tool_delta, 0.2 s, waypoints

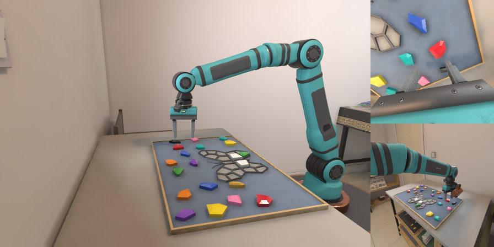R -6 294 916, 0 100 0, -100 0 5, 64. Camera 355, 0 26 97, 100 0 0

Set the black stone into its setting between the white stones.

R467539505499500501500
